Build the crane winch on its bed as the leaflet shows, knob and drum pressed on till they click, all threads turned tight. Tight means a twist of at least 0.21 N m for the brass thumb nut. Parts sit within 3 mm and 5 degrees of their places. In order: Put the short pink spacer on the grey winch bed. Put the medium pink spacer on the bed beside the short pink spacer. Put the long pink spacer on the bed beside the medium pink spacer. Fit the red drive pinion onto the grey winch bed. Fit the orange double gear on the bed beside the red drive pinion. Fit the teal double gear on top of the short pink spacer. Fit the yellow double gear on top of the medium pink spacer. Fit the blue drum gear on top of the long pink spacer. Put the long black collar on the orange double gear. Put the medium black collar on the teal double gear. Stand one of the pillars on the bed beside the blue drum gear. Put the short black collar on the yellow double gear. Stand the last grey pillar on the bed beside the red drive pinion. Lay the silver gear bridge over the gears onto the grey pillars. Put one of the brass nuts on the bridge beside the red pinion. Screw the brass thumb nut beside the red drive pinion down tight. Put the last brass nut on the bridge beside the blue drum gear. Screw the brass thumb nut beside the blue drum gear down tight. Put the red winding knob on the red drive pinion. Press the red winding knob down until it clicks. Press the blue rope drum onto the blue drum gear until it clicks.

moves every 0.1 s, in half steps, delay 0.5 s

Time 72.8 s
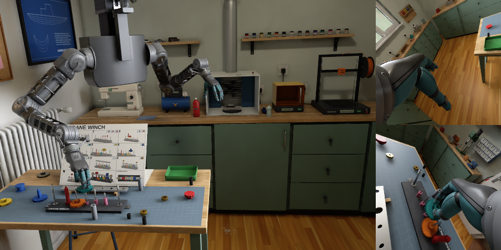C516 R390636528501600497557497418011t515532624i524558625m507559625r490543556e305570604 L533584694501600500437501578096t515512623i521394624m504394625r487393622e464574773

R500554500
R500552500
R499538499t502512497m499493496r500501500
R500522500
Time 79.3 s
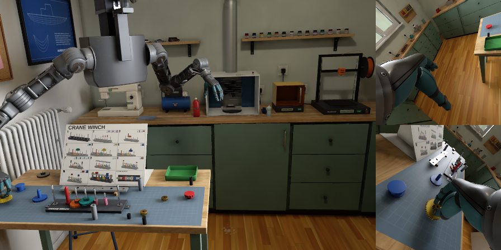C516 R298647543500600500600500499012t515534623i524560625m506562625r490540559e291559616 L533584694501600500437501578096t515512623i521394624m504394625r487393622e464574773

R597458486499474499500e506484465
R597458486501476499500r500501499
R596460484501476499500
R599464484501476499500
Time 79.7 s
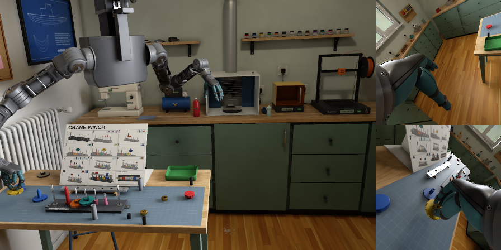C516 R315639540500600500599500515012t515534623i524560625m506562625r490541557e290556613 L533584694501600500437501578096t515512623i521394624m504394625r487393622e464574773

R600476486500476500500
R601488484500476500500
R603498483499476499500
R604502482500476497500
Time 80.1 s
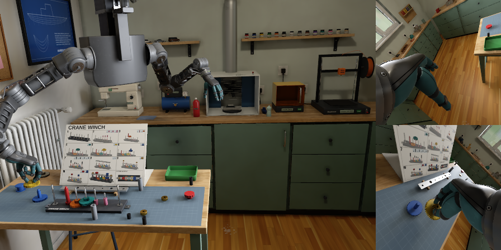C516 R338629537500600500593500536012t515534623i524560625m507562625r490543556e292553605 L533584694501600500437501578096t515512623i521394624m504394625r487393622e464574773

R603508483501476499500
R604512484500476500500
R606512483499476499500
R603512483499476499500
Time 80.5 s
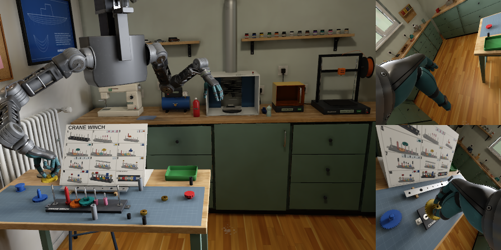C516 R360625533499600500585501552012t515534623i524560625m507562625r490543556e301555593 L533584694501600500437501578096t515512623i521394624m504394625r487393622e464574774

R591512485500476500500
R574514490500476500500
R547518493500478500500
R523520496500484500500
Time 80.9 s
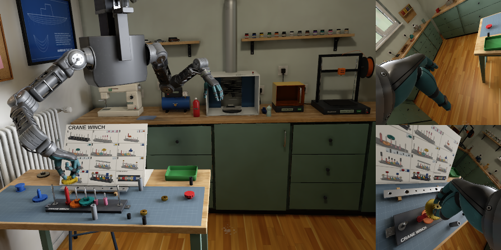C516 R380627531500600501576500565012t515534623i524560625m507562625r490543556e319564583 L533584694501600500437501578096t515512623i521394624m504394625r487393622e464574773

R507512499499492501500
hold
hold
R499500499499500499500
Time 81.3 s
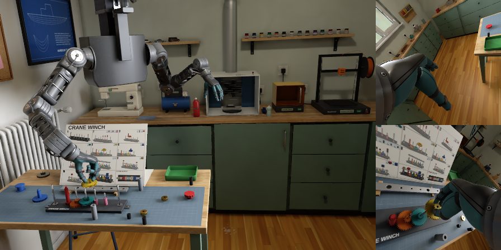C516 R398630528500600501563499578012t515534623i524560625m507562625r490543556e337567577 L533584694501600500437501578096t515512623i521394624m504394625r487393622e464574773

hold
hold
R499502499503500497500
R497506497504500496500
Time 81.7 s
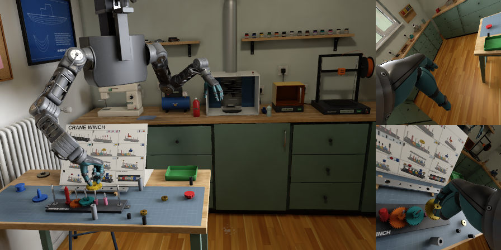C516 R400632528499600500558500581012t515534623i524560625m507562625r490543556e339568576 L533584694501600500437501578096t515512623i521394624m504394625r487393622e464574773

R499510499
R500512500500500497500
R500512500
R500510500500500500500
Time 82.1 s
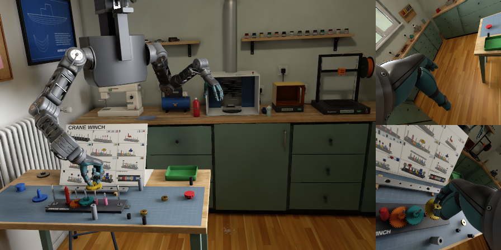C516 R400633527501600500558499581012t515534623i524560625m507562625r490543556e339568576 L533584694501600500437501578096t515512623i521394624m504394625r487393622e464574773

R500506500
hold
hold
R500500500
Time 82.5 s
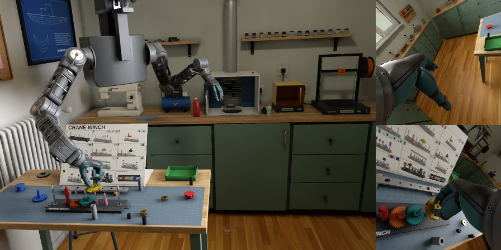C516 R400635527503600502558497581012t515534623i524560625m507562625r490543556e340568576 L533584694501600500437501578096t515512623i521394624m504394625r487393622e464574773

R500504500
R500518500
R500534500t501510497i499495498m499493497
R500542500
